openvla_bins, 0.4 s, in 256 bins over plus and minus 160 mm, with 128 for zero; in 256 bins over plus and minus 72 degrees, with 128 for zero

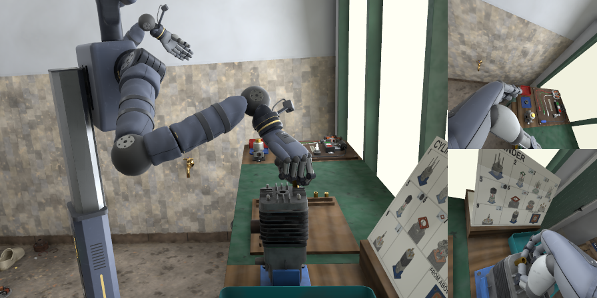R 167 87 926, 7 96 27, 66 16 -74, 2, tips 17 34 106, 19 58 108, 7 45 63, -10 43 56, -22 42 51. L -158 -453 1812, 86 52 -4, -1 -6 -100, 96, tips 15 12 123, 21 -106 124, 4 -106 125, -13 -107 122, -28 -104 102. Base. Camera 576, -7 -96 -26

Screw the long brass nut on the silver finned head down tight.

127 128 129 131 188 144 0 128 128 128 128 128 128 128 128 128 128 128 128 128 128 128 128 128 128 128 128 128 255 128 128 128 128 128 128 128 128 128 128 128 128 128 128 128 128 128 128
